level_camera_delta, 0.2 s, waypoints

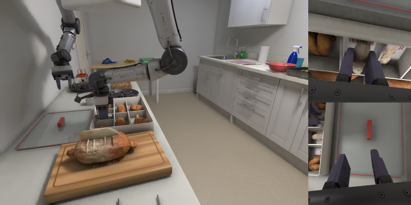R -456 226 833, 27 72 -64, -92 0 -39, 40. L -236 342 719, 0 100 0, -22 0 98, 23. Base. Camera 393, 0 36 93, 100 1 0

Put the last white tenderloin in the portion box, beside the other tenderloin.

R500500500500500501500 L500526501500500500497 B500500500
